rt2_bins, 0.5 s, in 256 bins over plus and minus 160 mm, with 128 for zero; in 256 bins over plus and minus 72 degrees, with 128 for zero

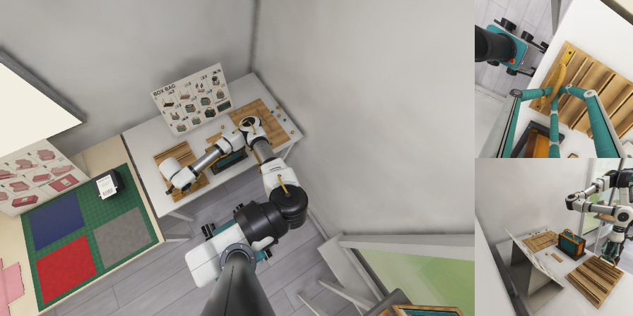R 382 72 63, 0 0 -100, 100 0 0, 0, tips 0 -4 199, 4 4 199, -5 4 199. Base. Camera 30 -33 1132, 31 -18 -93, -50 -87 0

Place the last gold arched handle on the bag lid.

0 131 114 192 128 128 128 247 128 128 128 128 128 128 128 128 128 128 128 128
